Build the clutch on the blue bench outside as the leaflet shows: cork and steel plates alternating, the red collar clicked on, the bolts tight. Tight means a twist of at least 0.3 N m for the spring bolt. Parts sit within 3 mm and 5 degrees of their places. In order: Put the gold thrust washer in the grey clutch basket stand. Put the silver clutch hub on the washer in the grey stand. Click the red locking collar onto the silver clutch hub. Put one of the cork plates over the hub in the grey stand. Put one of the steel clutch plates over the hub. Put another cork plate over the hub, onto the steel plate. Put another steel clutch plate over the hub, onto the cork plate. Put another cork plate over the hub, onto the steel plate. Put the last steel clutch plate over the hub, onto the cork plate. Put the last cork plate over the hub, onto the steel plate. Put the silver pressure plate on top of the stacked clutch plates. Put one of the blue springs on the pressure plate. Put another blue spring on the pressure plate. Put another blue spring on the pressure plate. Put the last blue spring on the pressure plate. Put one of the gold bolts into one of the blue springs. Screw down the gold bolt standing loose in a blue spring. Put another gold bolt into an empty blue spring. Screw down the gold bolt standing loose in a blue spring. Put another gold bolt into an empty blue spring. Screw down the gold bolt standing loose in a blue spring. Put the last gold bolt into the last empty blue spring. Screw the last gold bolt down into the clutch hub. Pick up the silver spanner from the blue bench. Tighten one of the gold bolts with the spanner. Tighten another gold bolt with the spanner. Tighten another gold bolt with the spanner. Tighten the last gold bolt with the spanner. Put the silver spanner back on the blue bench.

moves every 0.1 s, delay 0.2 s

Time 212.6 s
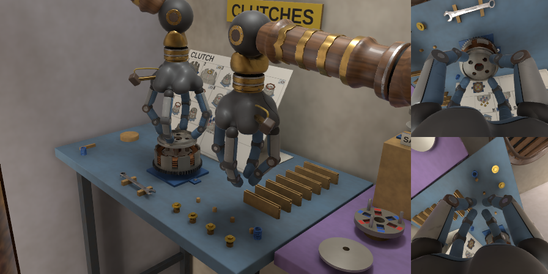C522 R523598433500600500416500554024t500478679i522500679m500522678r478500679e584530348 L486597492500600500403500526073t500544679i548502679m503452679r453498679e400467485

L500515498
L499519498
L499522498
Le506513499
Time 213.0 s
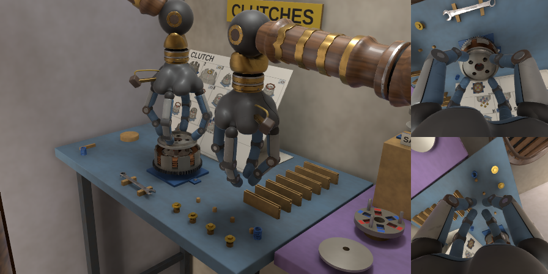C522 R523598433500600500416500554024t500478679i522500679m500522678r478500679e584529349 L486597492500600500403500526073t500545678i548503679m503452679r452499679e400469485

L498522498
hold
hold
L498515498
